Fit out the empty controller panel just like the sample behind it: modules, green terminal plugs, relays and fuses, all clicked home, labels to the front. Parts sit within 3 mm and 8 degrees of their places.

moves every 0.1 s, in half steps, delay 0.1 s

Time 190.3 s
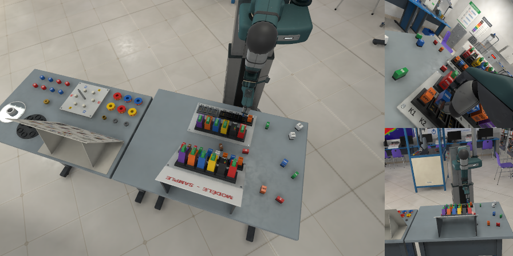C558 R554741418495599489473488405012t516527624i517563625m507545563e547618404

R496518502
R497510499
hold
hold
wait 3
R499502498503504497500
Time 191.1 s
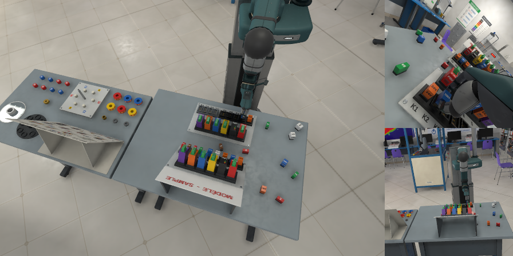C558 R553745418495599489472488405012t516527624i517563625m507545563e545623404

R496504495506506493500
R497506497
R499506498
R500506500
R500506500
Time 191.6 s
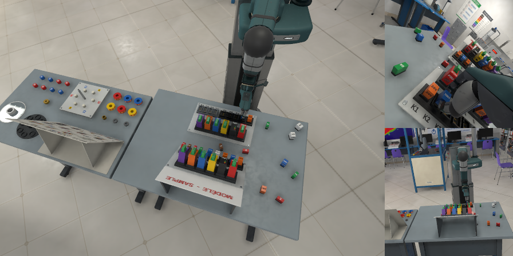C558 R553746417497600491469491405012t516527624i517563625m507545563e545622404

hold
hold
hold
R500510500t505527490i504474489
R500518500t505529489i504473488
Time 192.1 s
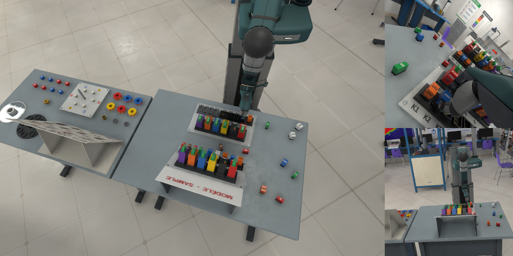C558 R553747417497600491469491405012t516527624i515563625m507545563e545623404

R500522500
R500526500
Rt502528490i505471488
hold
R500506500
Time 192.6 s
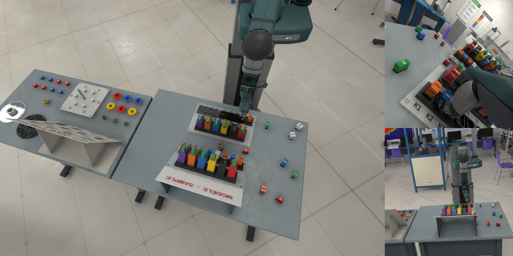C558 R553749418497600491469491405011t516528623i516563625m507545563e545625404

R500500500
R502500499
R502500499
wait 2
R502500499t501515496i501485495
R502498499t500501500i500500501
Rt500498500i500502500
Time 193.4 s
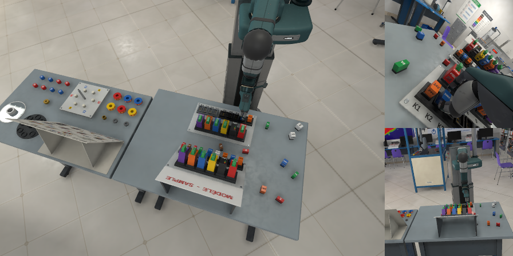C558 R553749418497600491469491405012t516527624i517563625m507545563e544625404

R502496499t500496500i501504500
R502486499t500493499i500508499m500499503
R502472499t499494500i499509500m500499506
R504458489499500498500t499497500i498506500
R506448475499500494500m499500506
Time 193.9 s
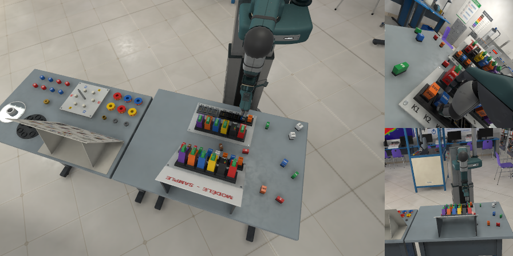C558 R553745417498600491469491405023t516520624i517572625m507544566e545621404

R511452442500500491500i499500500m499500505
R516464409500498489500m500499504
R517478387500496491500m500500502
R514488377500498491500m500500502
R513494373500498491500m500500501
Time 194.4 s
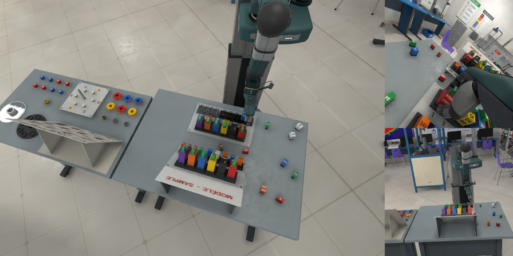C558 R557735400505600491470493405024t515519624i515574626m506544573e553601406

R513496373501500493500
R511498374501500493500
R509502375501502493500
R509504375499502494500
R509506375499502494500
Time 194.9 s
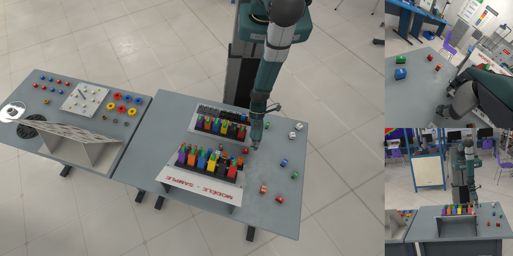C558 R560735363513599493470497405024t515519624i515574626m506544574e561597406

R507510376499502494500
R506514379499504494500
R504520388499504494500
R503524404500504496500
R502530427500504496500
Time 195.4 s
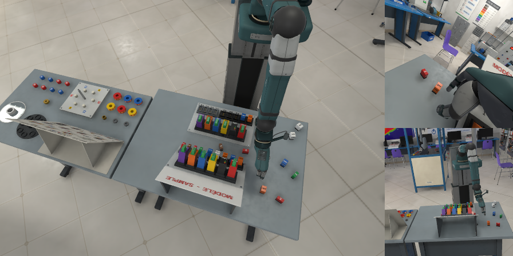C558 R563738334517598493467499406024t515519624i515574626m506544574e563607403

R503534448
R503532472
R501526488
R498516496
R499510498
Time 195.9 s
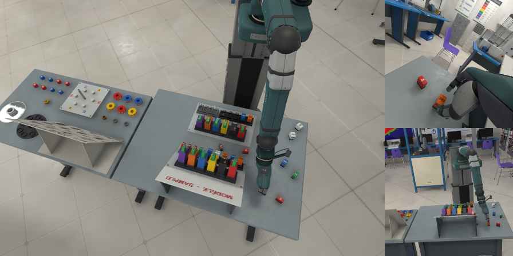C558 R564746322520598494466501406024t515519624i515574626m506544574e564621401

hold
R500502500
hold
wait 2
R499508503499502498500t500504501i500495500
R499516503498504496500
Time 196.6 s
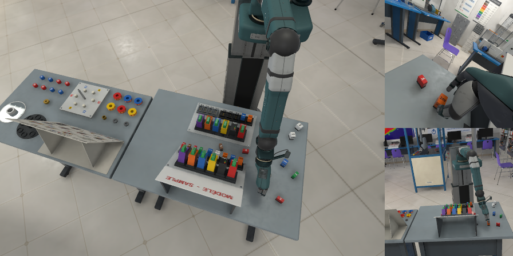C558 R564747321519598493466500406024t515519624i515574626m506544574e564622401

R499520503t500504500i500494500
R500520500499502498500t500505500i500494500
R502514499t500505500i500494500
Rt500504500i500494500
R500502500t500501499i500498499
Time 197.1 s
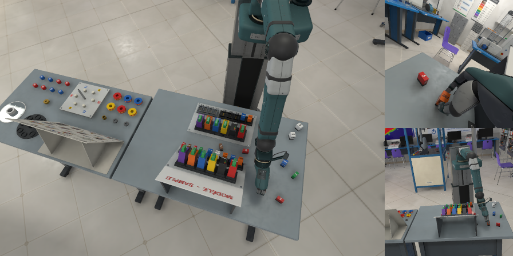C558 R564752322521597492463500407013t515526625i515566626m506544574e564626401

Rt500505498i501494498m500500499
R500504500m500500497
R500504500501498502500
R502502499502486510500m500500497
R504502498506474519500m500500497
